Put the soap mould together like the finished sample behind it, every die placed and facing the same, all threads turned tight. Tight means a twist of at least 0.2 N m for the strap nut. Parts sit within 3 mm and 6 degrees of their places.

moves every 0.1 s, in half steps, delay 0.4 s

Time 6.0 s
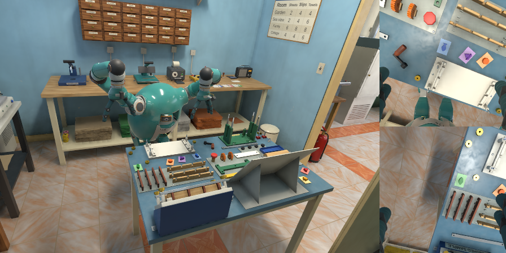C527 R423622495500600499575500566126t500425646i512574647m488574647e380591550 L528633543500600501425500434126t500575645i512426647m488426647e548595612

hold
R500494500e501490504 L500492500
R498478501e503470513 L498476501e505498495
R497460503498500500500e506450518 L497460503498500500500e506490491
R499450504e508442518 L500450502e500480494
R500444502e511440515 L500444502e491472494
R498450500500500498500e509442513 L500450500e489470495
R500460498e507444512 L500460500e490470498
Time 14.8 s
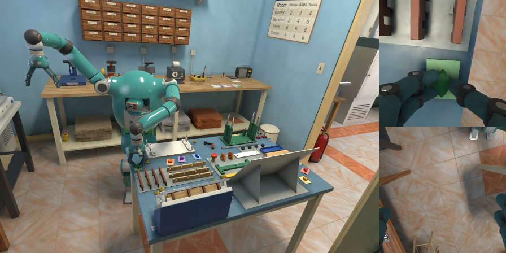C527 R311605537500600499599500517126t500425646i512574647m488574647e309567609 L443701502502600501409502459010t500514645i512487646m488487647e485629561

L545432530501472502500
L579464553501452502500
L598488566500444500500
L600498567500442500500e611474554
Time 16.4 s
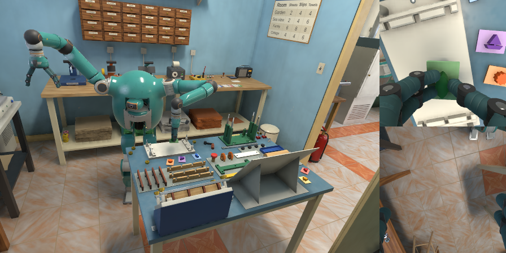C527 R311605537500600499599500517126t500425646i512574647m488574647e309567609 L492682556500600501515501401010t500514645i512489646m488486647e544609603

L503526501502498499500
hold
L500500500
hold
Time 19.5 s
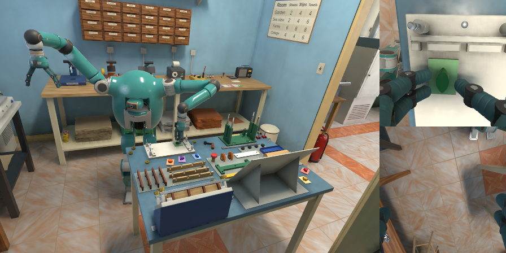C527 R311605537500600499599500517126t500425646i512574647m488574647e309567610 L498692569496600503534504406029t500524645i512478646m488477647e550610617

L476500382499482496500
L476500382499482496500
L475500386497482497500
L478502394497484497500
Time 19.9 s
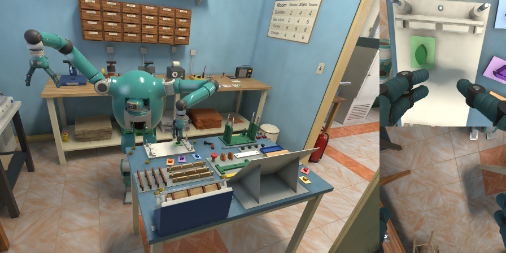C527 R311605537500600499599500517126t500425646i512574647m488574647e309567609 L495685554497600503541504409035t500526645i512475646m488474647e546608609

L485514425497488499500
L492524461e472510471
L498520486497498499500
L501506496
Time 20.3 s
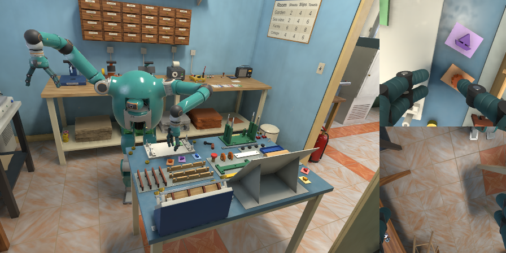C527 R311605537500600499599500517126t500425646i512574647m488574647e309567610 L490685529499600502553503415035t500527645i512475646m488474647e535612589

hold
hold
L501522502
L501542502
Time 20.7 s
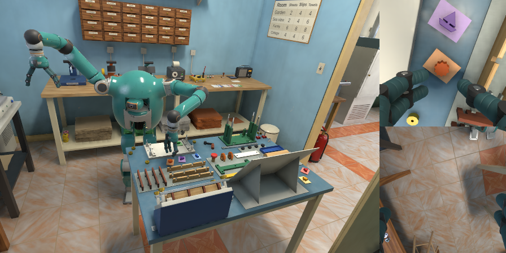C527 R311605537500600499599500517126t500425646i512574647m488574647e309567610 L488689520499600501557501418035t500527645i512475646m488474647e527614581

L501548502
L502544499t500496500i500503500m500505500
L501536502500498500500t500495500i500504500m500506500
L501524502
L500512500t500495500i500504500m500506500
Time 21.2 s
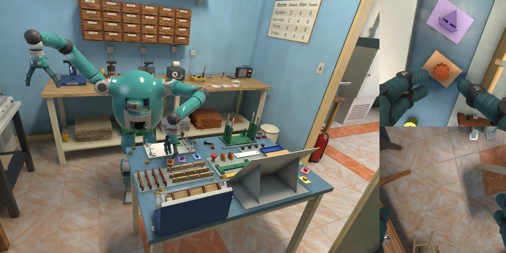C527 R311605537500600499599500517126t500425646i512574647m488574647e309567610 L488693521499600501556501417035t500527645i512475646m488474647e527617581

Lt500495500i500504500m500506500
Lt500495500i500504500m500506500
Lt500501500i500504500m500501499
Lt500501500i500504500
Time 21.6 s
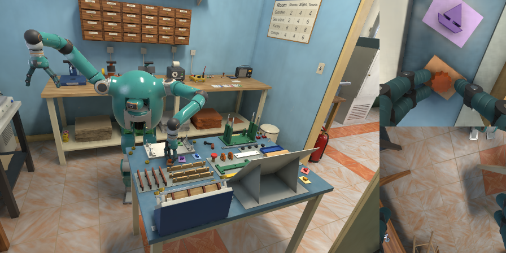C527 R311605537500600499599500517126t500425646i512574647m488574647e309567610 L488701521499600501557501418027t500522645i512478646m488479647e527621580

Li500504500
Lt500498499i500499500m500502499
Lt500493498i500502499m500505499
Lt500488496i500506498m500509498
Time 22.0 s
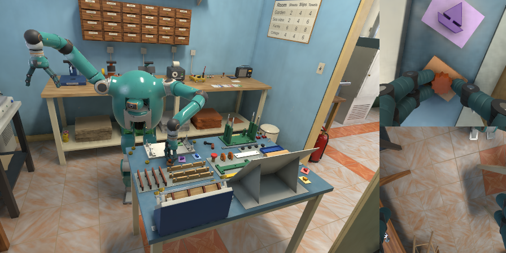C527 R311605537500600499599500517126t500425646i512574647m488574647e309567610 L488701521499600501557501418021t500520646i512482646m488482647e527621580

Lt500488496i500508497
L500496500t500491497i500506498m500507498
L500480500i500506498m500508498
L500456500500502500500
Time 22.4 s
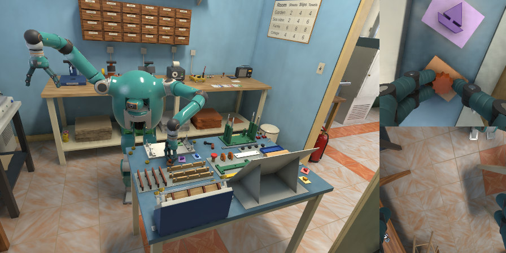C527 R311605537500600499599500517126t500425646i512574647m488574647e309567610 L488701521499600501557501418021t500520645i512483646m488482646e527621580

L495424506500506500500
L488406516500516500500
L469432547500544500500
L449470579500574500500
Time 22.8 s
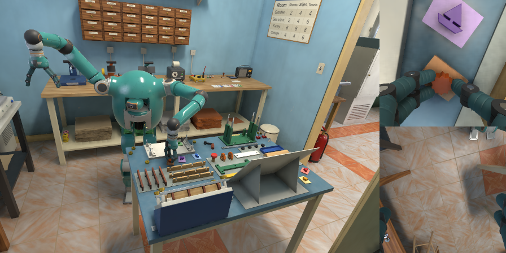C527 R311605537500600499599500517126t500425646i512574647m488574647e309567610 L488698521499600501557501418018t500519645i512483646m488483647e528619581

L438492590502588499500e514486517
L439498592502590499500t500490497i500507498m500508497e505486509
L440502590502586499500t500489496i500508497m500509496e501492504
L444508582502580499500t500488496i500509497m500510496e497500497
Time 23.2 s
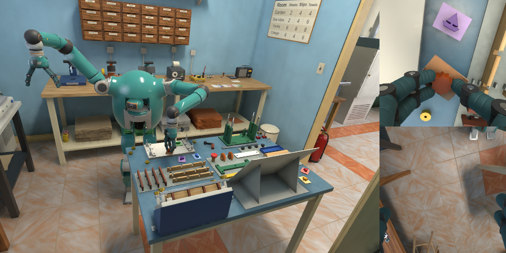C527 R311605537500600499599500517126t500425646i512574647m488574647e309567609 L483683528499600501535501406018t500519645i512483646m488483647e531611585

L458528561503560501500t500490496i500508497m500509496e493512490
L474548537503536501500t500492497i500506498m500507497e494522487
L488554516502516499500m500507498
L495546506500504500500
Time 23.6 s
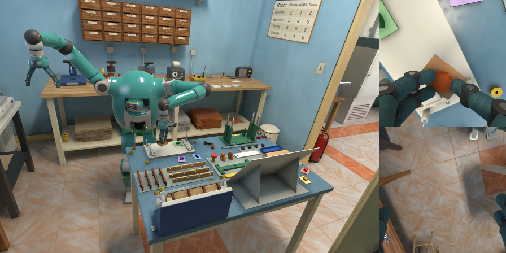C527 R311605537500600499599500517126t500425646i512574647m488574647e309567610 L470682548501600501469501405018t500519645i512483646m488484646e531609586

L501528502501500502500
hold
hold
hold
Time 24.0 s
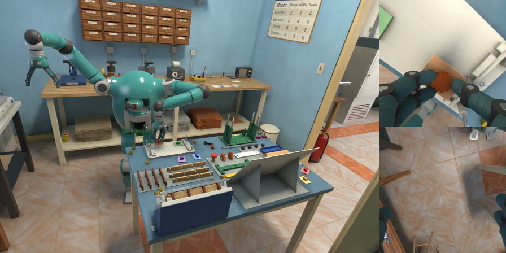C527 R311605537500600499599500517126t500425646i512574647m488574647e309567609 L465691555501600502447502415018t500519645i512484646m488484646e530613584

hold
L503504501495500504500
L503506503491502505500
L503508503
L501508502498500501500
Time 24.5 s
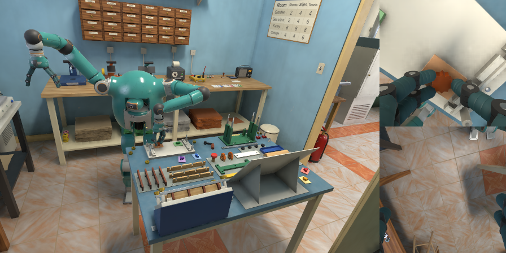C527 R311605537500600499599500517126t500425646i512574647m488574647e309567609 L465694556501600502447502415018t500519645i512484646m488484647e530615584

L500510500
L500508500
L500504500
Lt500491497m500508497
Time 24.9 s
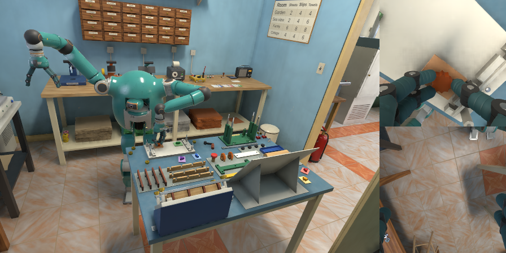C527 R311605537500600499599500517126t500425646i512574647m488574647e309567609 L466696556498600498446498416018t500519645i512484646m488484647e532616585

Lt500490497i500507498m500509497
Lt500488496i500508497m500510496
hold
hold
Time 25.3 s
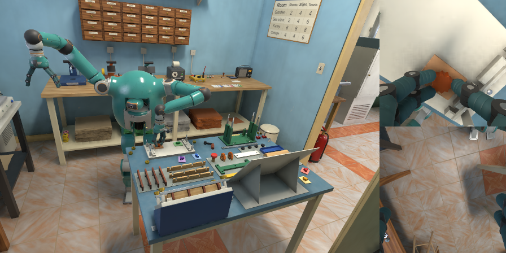C527 R311605537500600499599500517126t500425646i512574647m488574647e309567609 L466697556498600498446497416019t500520645i512483646m488483646e532617585

Lt500491497i500506498m500507497
Lt500497499i500502499m500503499
Lt500501500i500499500m500499500
Lt500502500i500498500m500498500
L500500500t500503500i500497500m500497500
hold
Lt500504500i500496500m500496500
L500496500t500506500i500493500m500492500
L500488500
L500472500t500504500i500495501
L503458497500502500500t500499499i500499500m500500501
L521452485500514500500t500494499i500503500m500504500
L543456470499530498500t500497500i500503500m500503500
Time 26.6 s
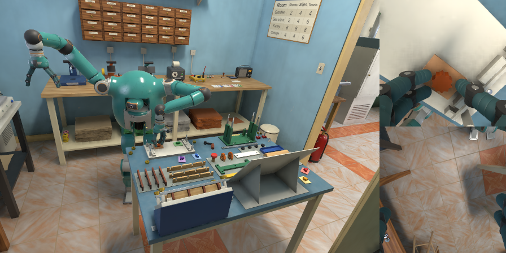C527 R311605537500600499599500517126t500425646i512574647m488574647e309567609 L466696556498600498446497416032t500526646i512477646m488477646e532617585

L569474453501548497500t500496499i500503499m500503499
L588492439501562496500t500501501i500501501m500501500e521496527
L596500433501568496500e517500522
L596500433501570496500t500501501i500500501
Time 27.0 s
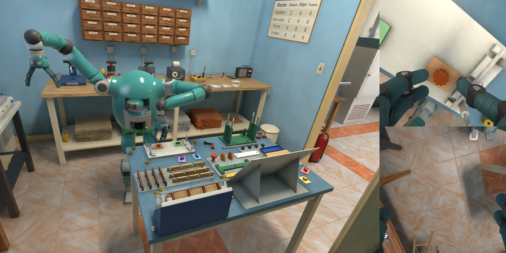C527 R311605537500600499599500517126t500425646i512574647m488574647e309567609 L469687554498600498440497420032t500525645i512475646m488476647e533613588

L592500438501566496500m500499500
L582502445501560496500
L556514464501542497500
L528524481499522498500
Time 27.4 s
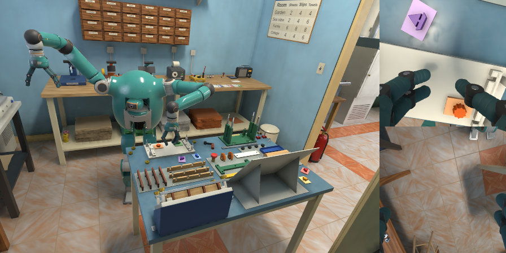C527 R311605537500600499599500517126t500425646i512574647m488574647e309567610 L488685540500600499411500455030t500525646i512477647m488477646e538612593

L510518493
hold
hold
L501522502
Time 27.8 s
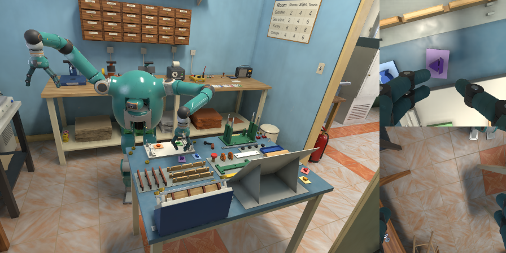C527 R311605537500600499599500517126t500425646i512574647m488574647e309567610 L503687530501600501400501491031t500524646i512477647m488476646e539614594

L501542502
L501550504
L501544502t500495500i500505500m500504500
L501534502i500506500m500505500
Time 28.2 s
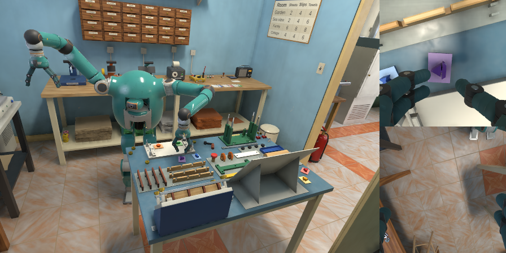C527 R311605537500600499599500517126t500425646i512574647m488574647e309567610 L504689530502600500400502492031t500524646i512477647m488476646e539615593

L500522500t500494500i500506500
L500512500t500494500i500506500m500505500
Lt500495500i500506500m500505500
Lt500495500i500506500m500505500
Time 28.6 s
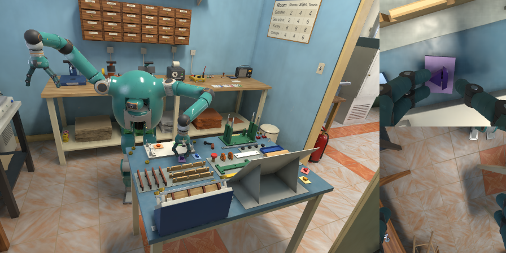C527 R311605537500600499599500517126t500425646i512574647m488574647e309567610 L504699531502600500400502492027t500522646i512479647m488478646e539620593

Lt500499500i500506500m500505500
Lt500496498i500503498m500502499
Lt500491496i500506497m500505498
Lt500486494i500509496m500507497
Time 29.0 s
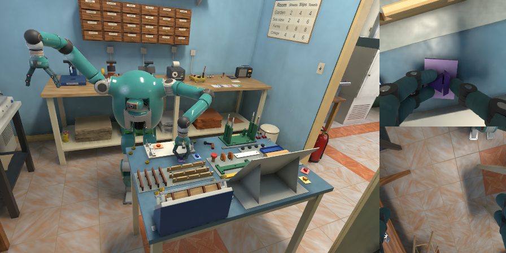C527 R311605537500600499599500517126t500425646i512574647m488574647e309567610 L504701531502600500400502492015t500516646i512485647m488483647e539621592

Li500510496m500509497
Lt500487495i500511496
Lt500488495
L500498500
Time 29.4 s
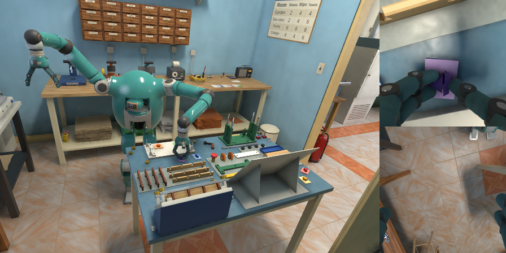C527 R311605537500600499599500517126t500425646i512574647m488574647e309567610 L504701531502600500400502492012t500515645i512487647m488485646e539621592

L500482500
L500460500e502476506
L499434503500502500500e500462506
L494420508502508499500
L478432530502534499500
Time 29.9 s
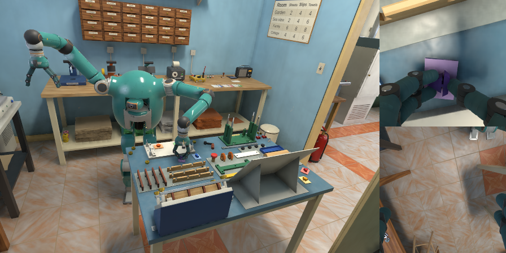C527 R311605537500600499599500517126t500425646i512574647m488574647e309567610 L504701531502600500400502492011t500514645i512487647m488485646e539621593

L463458555500560500500
L452480569500574500500
L450494574502580499500
L450500574502582499500
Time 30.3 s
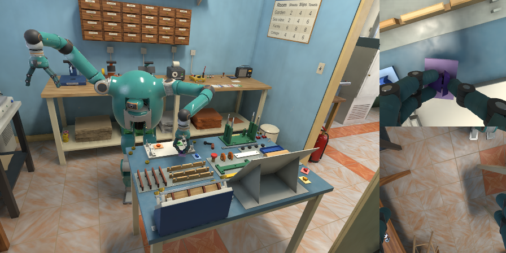C527 R311605537500600499599500517126t500425646i512574647m488574647e309567610 L503688531502600500400502495011t500514645i512487647m488485646e539614594

L449500572501580502500e507492515
L452504569501574502500e503492510
L457514564502568499500
L469532543502548499500
